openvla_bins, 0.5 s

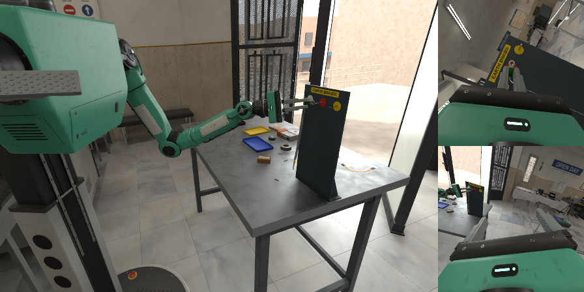R -113 -61 138, 91 -15 39, 38 -9 -92, 110. L 292 -146 757, 91 -5 -42, 13 98 17, 11. Base. Camera 535, -5 -91 -40

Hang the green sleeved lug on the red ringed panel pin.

128 128 128 128 128 128 255 132 132 128 128 128 128 0 128 128 128
